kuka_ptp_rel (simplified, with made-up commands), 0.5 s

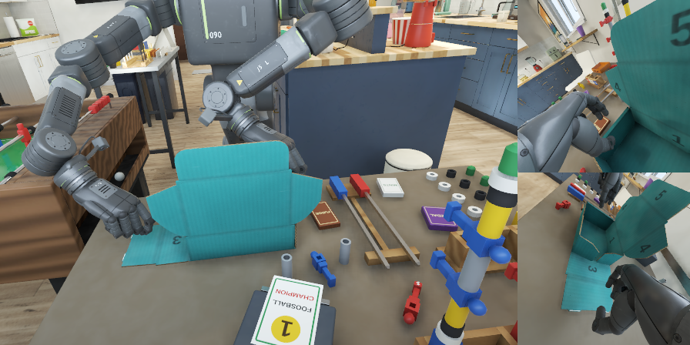R joints 70 22 -91 39 127 -56 -82, 586 -141 36, 0 5 -100, 18 98 5, 23, tips 16 21 106, 16 74 107, 6 44 73, -10 40 65, -21 39 59. L joints 89 15 -120 91 57 -101 162, 500 166 108, 25 16 -96, -24 -95 -22, 40, tips 15 -20 124, 24 -74 125, 6 -74 125, -10 -40 66, -22 -39 59. Torso joints 330. Base. Camera 1056 201 450, -87 -12 -48, -11 99 -5

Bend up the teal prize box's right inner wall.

R: PTP_REL {A1 -0.88, A2 -2.04, A3 0.69, A4 -4.41, A5 0.63, A6 -1.33, A7 -2.73}
R: GRIP(27.8)
L: PTP_REL {A1 2.82, A2 9.20, A3 0.51, A4 11.69, A5 -9.17, A6 11.38, A7 -11.13}
L: GRIP(39.5)
